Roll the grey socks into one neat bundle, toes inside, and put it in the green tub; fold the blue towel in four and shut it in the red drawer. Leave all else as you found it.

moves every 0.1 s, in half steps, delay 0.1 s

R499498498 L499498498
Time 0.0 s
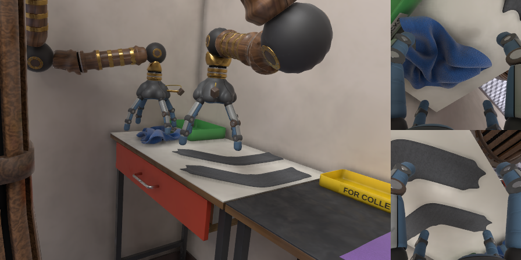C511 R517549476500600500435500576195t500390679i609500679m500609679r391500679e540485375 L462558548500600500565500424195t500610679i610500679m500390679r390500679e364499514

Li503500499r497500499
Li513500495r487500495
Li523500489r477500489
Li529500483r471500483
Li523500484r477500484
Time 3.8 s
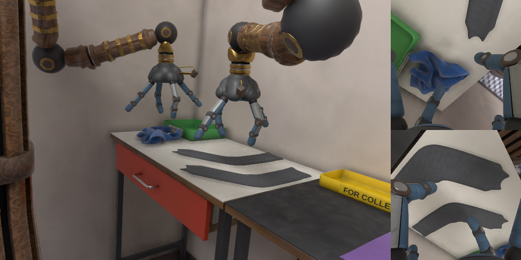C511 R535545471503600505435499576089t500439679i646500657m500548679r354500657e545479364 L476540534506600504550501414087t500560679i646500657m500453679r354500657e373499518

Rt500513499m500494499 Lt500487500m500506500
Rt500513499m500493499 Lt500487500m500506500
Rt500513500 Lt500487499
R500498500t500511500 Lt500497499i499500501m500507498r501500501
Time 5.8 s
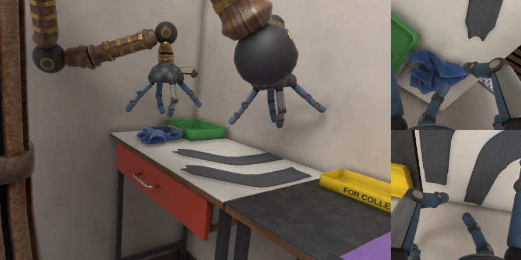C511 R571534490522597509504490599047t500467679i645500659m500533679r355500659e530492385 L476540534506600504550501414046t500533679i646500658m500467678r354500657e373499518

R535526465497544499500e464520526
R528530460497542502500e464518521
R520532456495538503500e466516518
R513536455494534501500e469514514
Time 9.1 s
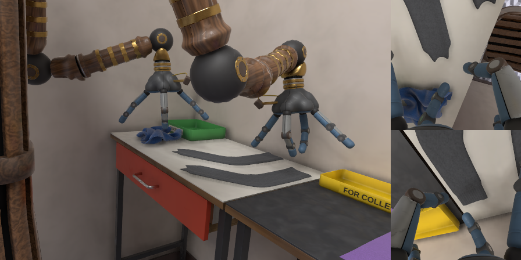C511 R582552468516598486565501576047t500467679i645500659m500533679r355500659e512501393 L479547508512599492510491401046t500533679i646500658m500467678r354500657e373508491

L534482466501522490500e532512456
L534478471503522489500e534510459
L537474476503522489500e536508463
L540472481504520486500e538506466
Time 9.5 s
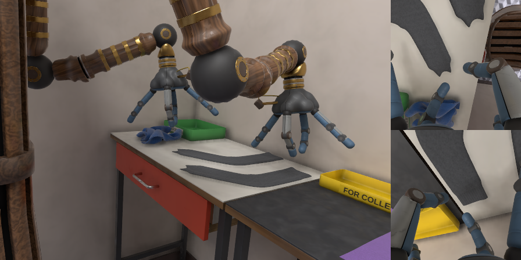C511 R582552468516598486565501576047t500467679i645500659m500533679r355500659e512501393 L487543501518598491492493401046t500533679i646500658m500467678r354500657e379511482

L542468485506520487500e538504470
L542464489506520487500e540502474
L542462492506520487500e541502478
L538462498509518488500e541502483
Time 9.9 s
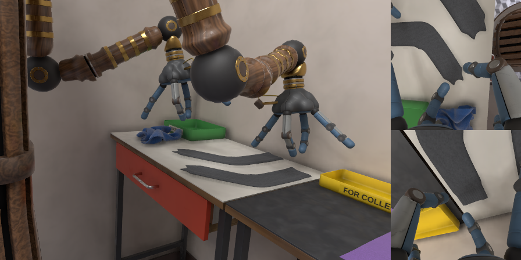C511 R582552468516598486565501576047t500467679i645500659m500533679r355500659e512501393 L497536499526596492475498403046t500533679i646500658m500467678r354500657e387512476

L537462499509518488500e539500487
L534460503509516488500
L532462507510514489500
L530462508511514491500
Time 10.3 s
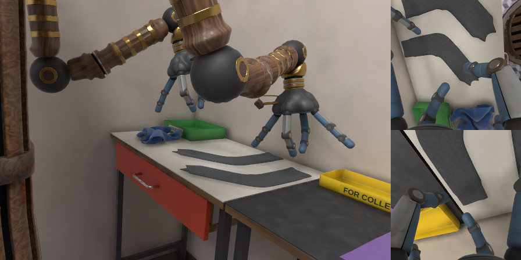C511 R582552468516598486565501576047t500467679i645500659m500533679r355500659e512501393 L506528499534594494463508407046t500533679i646500658m500467678r354500657e395512473

L528464509511512491500
L525466511509510492500
L521470511509510492500
L515474510508508493500e517498506
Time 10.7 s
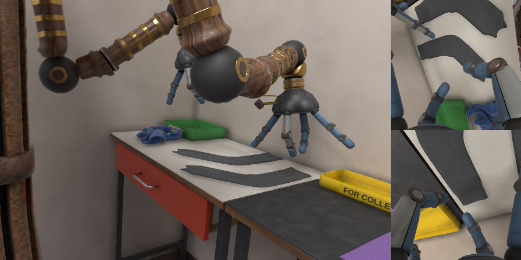C511 R582552468516598486565501576047t500467679i645500659m500533679r355500659e512501393 L512520502539592498455517412046t500533679i646500658m500467678r354500657e402511471

L511478507506506494500
L512478509506506494500
L509482507505506497500
L504490502503504498500
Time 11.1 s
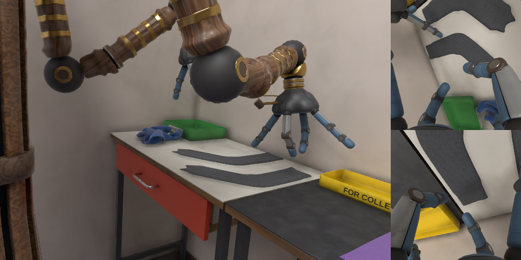C511 R582552468516598486565501576047t500467679i645500659m500533679r355500659e512501393 L516515504542591500451523416046t500533679i646500658m500467678r354500657e405511472

hold
L497498499
L497498499
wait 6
B499503499
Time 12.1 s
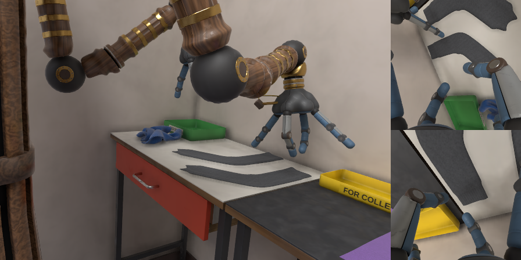C511 R582552468516598486565501576047t500467679i645500659m500533679r355500659e512501393 L516515504543590501451524416046t500533679i646500658m500467678r354500657e406510472

B497513494
L495498503 B495528486
B493541480
L488498507 B491547478
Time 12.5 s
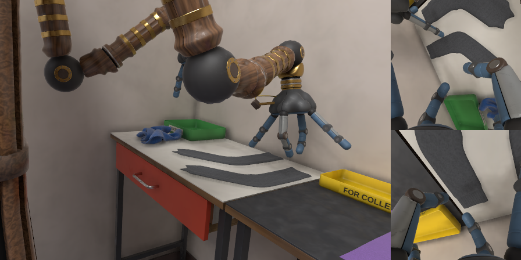C511 R578552467515598486568501574047t500467679i645500659m500533679r355500659e507501395 L513515506542591500448524418046t500533679i646500658m500467678r354500657e403511476

B492543480
B494531485
B497515492
hold
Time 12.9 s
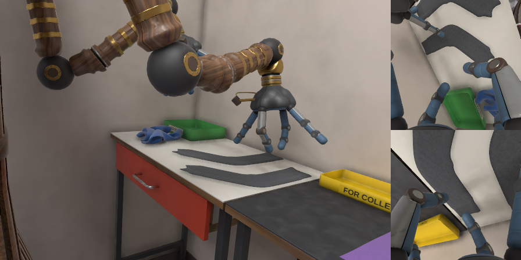C511 R566551471515597484571501570047t500467679i645500659m500533679r355500659e492501401 L502514513543590497444524421046t500533679i646500658m500467678r354500657e392510488

hold
hold
hold
hold
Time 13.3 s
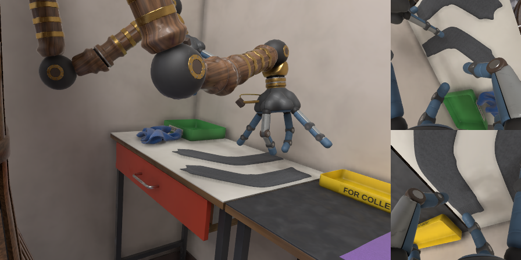C511 R569552469514598485572501570047t500467679i645500659m500533679r355500659e492501401 L506515510542591497444524421046t500533679i646500658m500467678r354500657e393510489

hold
hold
hold
hold
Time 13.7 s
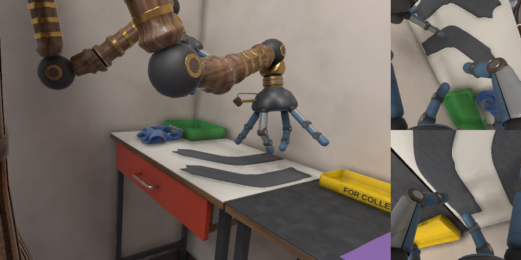C511 R567552470515598484571501570047t500467679i645500659m500533679r355500659e491501401 L504515512543590497444524421046t500533679i646500658m500467678r354500657e392510489

R507500503 L501526480503506500500
R515502507501500502500 L501554460505514504500
R523504508503502505500 L504564443514532510500
R531504510506504508500 L509562430522550517500
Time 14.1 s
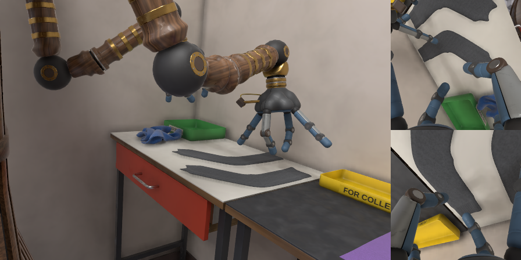C511 R570553470513598485572501570047t500467679i645500659m500533679r355500659e493500402 L505522506540592497437525427046t500533679i646500658m500467678r354500657e389511489

R538504512509502509500 L511558416524558520500
R541502513509502509500 L513554408521560519500
R541502513507502510500 L513550405518562519500
R539502514507504510500 L510550407514562520500
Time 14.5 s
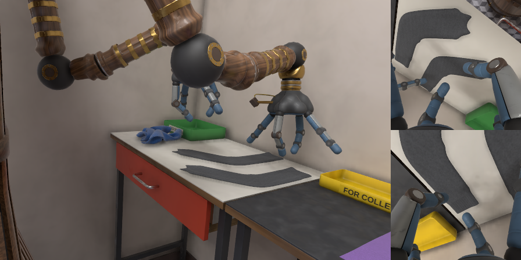C511 R579554473506599490573503568047t500467679i645500659m500533679r355500659e501495405 L508536487525597499409523467046t500533679i646500658m500467678r354500657e394510486

R535502515509504509500 L510554414511562519500
R533502511507502507500 L508560425508562519500
R526502509507502507500 L506562439506556518500
R517502507506502505500 L505558455503548515500
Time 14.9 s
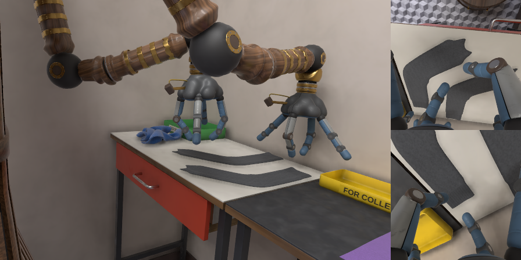C511 R587555476498600494574505567047t500467679i645500659m500533679r355500659e510489409 L510549469509600499402509515046t500533679i646500658m500467678r354500657e403508482

R508500504 L500534476503528508500
R501498502501500502500
hold
hold
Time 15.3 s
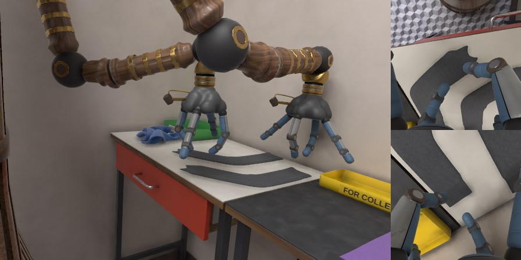C511 R589556477495600497575506566047t500467679i645500659m500533679r355500659e513486410 L510556464503600500405503532046t500533679i646500658m500467678r354500657e407507480

hold
hold
R497498500
L500498503
hold
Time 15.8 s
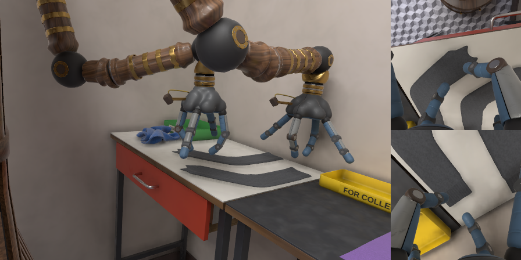C511 R589556477496600497575506566047t500467679i645500659m500533679r355500659e513486410 L510556464503600500405503532046t500533679i646500658m500467678r354500657e407507480

hold
R497498502
hold
R497512500 L498514501498502501500
R498538497 L500540503500508503500
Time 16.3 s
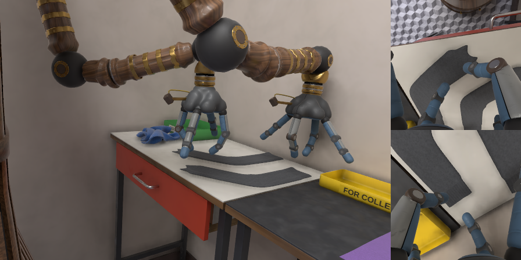C511 R589556477496600497575506566047t500467679i645500659m500533679r355500659e513486410 L510555464503600500405503532046t500533679i646500658m500467678r354500657e407507480

R499552496 L501554504501510504500
R500550497 L501550504501508504500
R499538498 L500538503
R496526498500498497500 L498528501
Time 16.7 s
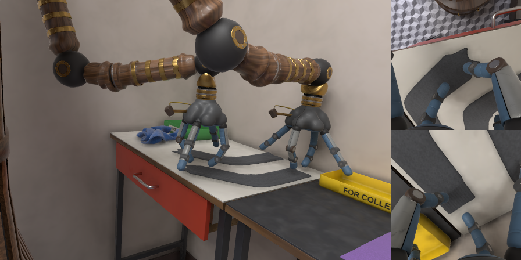C511 R589566477495600496575506566047t500467679i645500659m500533679r355500659e513486412 L511566465500600500407500537046t500533679i646500658m500467678r354500657e408507481

R496518498 L496520501
R497516500 L497516500
R494518499 L496518501m500499501
L496518501500502500500
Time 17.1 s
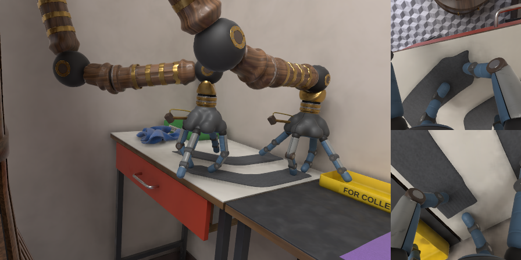C511 R589570477497600497574504567045t500467679i645500659m500531677r355500659e512486412 L511570465500600500407500537044t500532678i646500658m500468678r354500657e408507481

Rm500503502 Lt500500501i499500500m500501500r501500501
Rt500499500m500503503 Lt500497499i495500504m500505498r503500503
Rm500504503 Lt500496498i492500506m500508497r506500505
Li492500506m500506498r508500506
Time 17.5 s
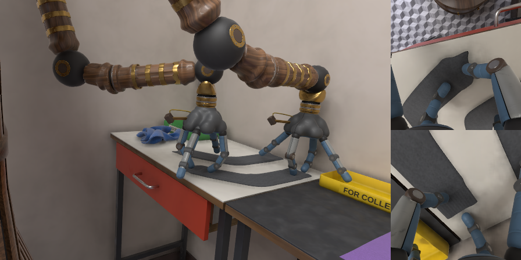C511 R590570477497600497574504567044t500467679i645500659m500531677r355500659e513486412 L511570465500600500408500538039t500530677i644500659m500470676r355500658e408506481

Rm500506504 Lt500500501i492500506r508500506
Li492500506r508500506
Rm500507505 Li492500505m500499501r508500505
Li492500505m500498502r508500505
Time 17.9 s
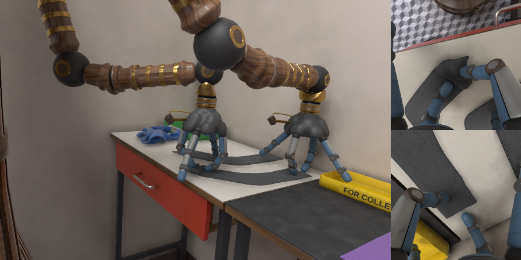C511 R590570477497600497574504567044t500467678i645500659m500530677r355500659e512486412 L511571465500600500408500538028t500525674i634500666m500477674r364500665e408507481

Rt500500501m500508505 Lt500504503i492500505m500497502r508500505
R491514494t500504500m500499502 L499506498t500499501i495500503m500504499r504500503
R490506493t500505500m500498502 L502498499t500492497i497500502m500514493r503500503
R487502492t500505500m500497501 L503494498t500486493i496500502m500522488r505500503
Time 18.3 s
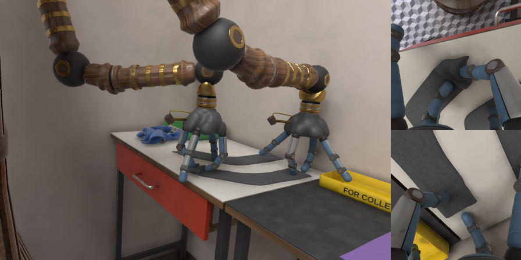C511 R590570477498600498574503567044t500467679i645500659m500530678r355500659e512486412 L511570465500600500408500538028t500524675i625500672m500477674r373500671e408507481

R487502492t500505500m500496501 L503494498t500487493i494500503m500519489r508500504
R487502492t500505500m500496500 L502496496t500491496i494500503m500511494
R488502494t500505500m500496501 L500498497i495500503m500505499r506500503
R489502495t500505500m500496500 L502498499t500495499i496500502m500505500r504500502
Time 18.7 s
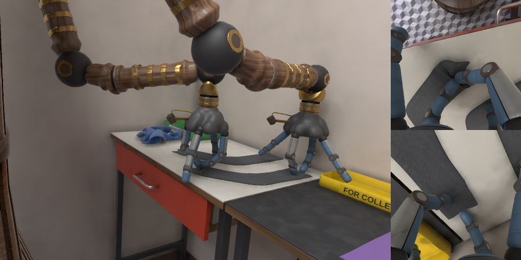C511 R588569475497600497574504567032t500474679i645500659m500525678r355500659e511488410 L513570465500600500408500538000t500511669i620500675m500496664r380500675e409506480

R489502495t500504500m500497501 L503498498t500491497m500508498
R491502494t500505500m500496500 L503498498t500489497m500510497r502500501
R491502494t500504500m500497501 L503500498t500487495m500512495
R491502494t500504500m500496500 L503500498t500485493m500515493
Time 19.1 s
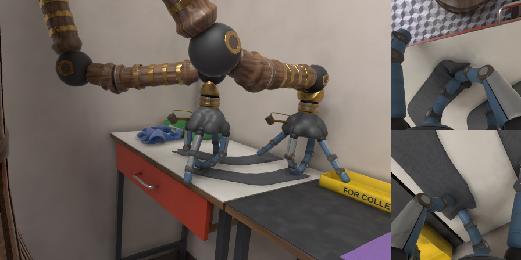C511 R587569475497600497574504567020t500480679i645500659m500520678r355500659e510489409 L513570464500600500408500538000t500511673i616500677m500498667r383500676e410506480

R491502494t500504500m500496500 L503498498t500483492m500516491
R491502494t500504500m500496500 L503498498t500482491m500518490
R492502496t500504501m500496501 L502500499t500495504i530500481m500489509r470500481
Rt500504501m500496501 L500502500m500492508
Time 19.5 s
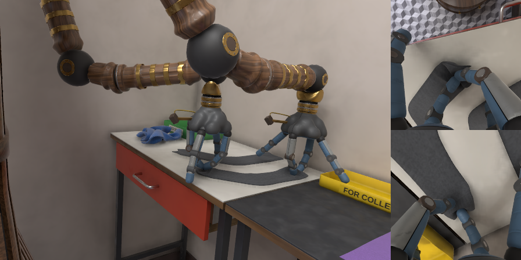C511 R586570474497600497574505567010t500486678i645500659m500515678r355500659e509490409 L515570464500600500408500538000t500510676i616500677m500497671r384500677e411506480

R498498501500500500500t500504500m500496500 L498500501t500496501m500496505
Rt500505500m500495500 Lt500501499m500501502
Rt500505500m500495500 Lm500505500
Rt500502500m500495500 Lm500507502
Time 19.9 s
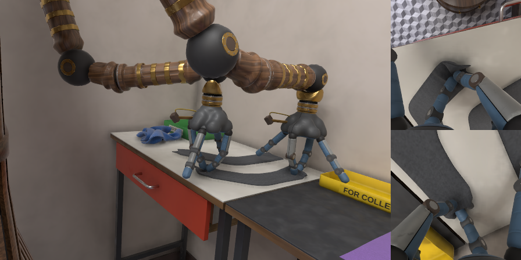C511 R586569474497600497574505567001t500491679i645500659m500511679r355500659e509490409 L515569464500600500408500538000t500507679i645500658m500490679r355500658e412505480

Rt500505497i501500499m500495497r499500499 L496502501t500501500m500507501
Rt500509495i498500501m500489494r502500501 Lt500496498m500510496
R496502498t500518490i496500503m500477486r504500503 Lt500485492i497500502m501519485r503500502
Rt500526484i494500505m500466476r506500505 Lt500477485i493500506m501530475r507500506
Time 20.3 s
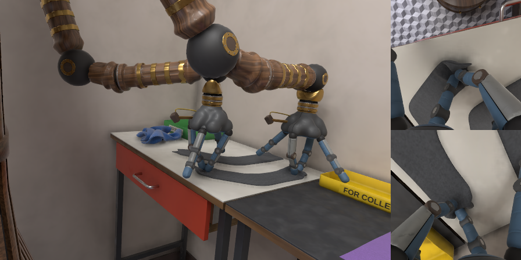C511 R586569474497600497574505567000t500491680i643500660m500511680r357500660e509490409 L515569463500600500408501538000t500511680i646500658m499495682r354500658e412505480

Rt500527482i495500504m500464473r505500504 Lt500475484i492500506m500534472r508500506
Ri495500503r505500503 Lt500477484i492500506r508500506
Ri496500503r504500503 Li492500506r508500506
Ri497500502r503500502 Li492500505r508500505
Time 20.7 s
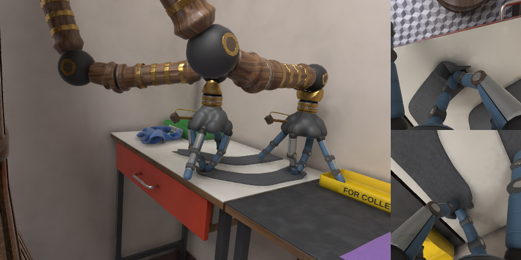C511 R586569474497600497574505567000t500492680i633500668m500511680r367500668e509490409 L515569463500600500408500538000t500507678i637500665m499494680r363500665e412505480

R496496501 L497496502i492500505r508500505
R496482501 L497482502i492500505r508500505
R496464501i499500501r501500501 L498466504i492500505r508500505
R494454502i498500501r502500501 L497456507i491500505r509500505
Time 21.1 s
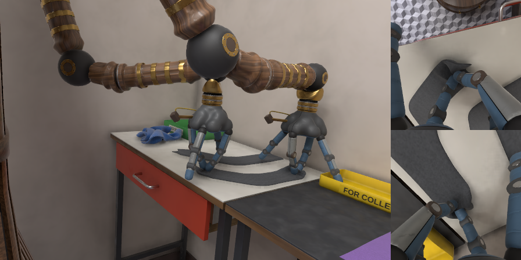C511 R586568474497600497574505567000t500492680i630500671m500511680r370500671e508490408 L515567464500600500408500538000t500506678i628500671m499494680r372500671e412505480

R495460503i498500501r502500501 L497462507i493500504
R497480502i500500499r500500499 L498480504i495500502m501535473r505500502
Li496500502r504500502
Lt500478485m501534472r504500501
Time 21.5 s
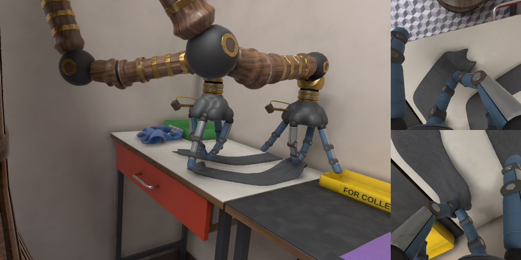C511 R586560474497600497574504567000t500492680i624500674m500511680r376500674e508490408 L515560465500600500408500538000t500506678i619500676m499494680r381500676e412505480

Li498500501
R496496501 Lt500479485m501533473
Ri506500496r494500496 Lt500485489i494500502m500526480r507500503
Lt500492494i491500504m500517488r509500503
